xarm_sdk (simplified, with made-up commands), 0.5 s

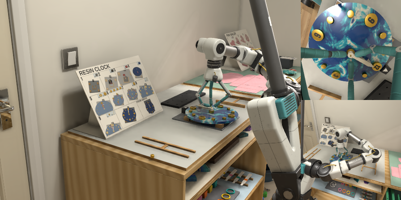R 441 -160 887, 0 1 -100, 100 7 0, 23, tips 0 -18 167, 15 9 167, -15 9 167. Base. Camera -286 1205 1418, 59 -75 -30, -78 -62 0
arm.set_servo_cartesian([441.1, -159.9, 886.6, -179.8, -0.4, 93.9])
arm.set_gripper_position(109)
arm.move_thumb(0.0, -17.7, 167.4)
arm.move_index(15.3, 8.7, 167.4)
arm.move_middle(-15.1, 9.1, 167.3)
base.move(0.0, 0.0, 0.0)

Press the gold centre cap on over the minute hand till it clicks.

arm.set_servo_cartesian([441.0, -159.4, 919.5, -179.8, -0.3, 93.9])
arm.set_gripper_position(111)
arm.move_thumb(0.0, -17.2, 166.7)
arm.move_index(14.7, 8.5, 167.3)
arm.move_middle(-14.8, 9.0, 167.1)
